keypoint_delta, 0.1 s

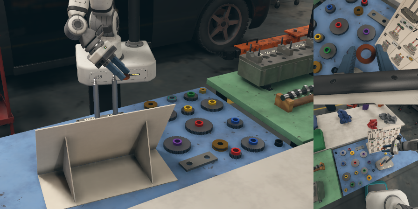R -104 634 1371, 72 66 -19, -24 -1 -97, 37. Base. Camera 902, 1 48 88, 100 -2 0

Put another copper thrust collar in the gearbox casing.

R442487512496502496508503527 B500500500
